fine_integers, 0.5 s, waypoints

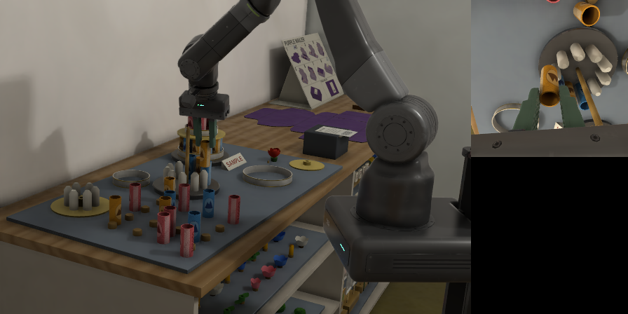R 418 -355 153, -8 -21 -97, 93 -36 0, 24. Base. Camera 524 1281 595, -11 -95 -28, -99 9 5
41831,-35486,15337,24711,17007,-2848,2360,0,0,0

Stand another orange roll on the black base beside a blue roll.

41755,-38734,15351,22734,19316,-2630,2062,-4,-1,0
